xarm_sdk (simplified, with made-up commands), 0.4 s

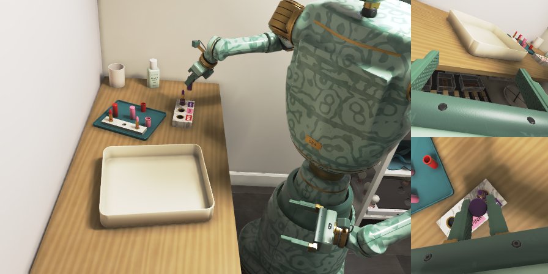R 152 -601 150, 17 -51 -84, -95 -32 0, 21. L 349 104 100, 51 -86 -7, -84 -51 19, 110. Camera 1052 468 904, -56 -58 -59, -76 64 9
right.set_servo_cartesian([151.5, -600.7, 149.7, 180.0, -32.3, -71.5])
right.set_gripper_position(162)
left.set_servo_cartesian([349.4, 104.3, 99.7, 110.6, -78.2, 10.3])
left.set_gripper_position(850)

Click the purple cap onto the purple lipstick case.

right.set_servo_cartesian([161.0, -627.1, 139.2, 180.0, -32.3, -71.4])
right.set_gripper_position(116)
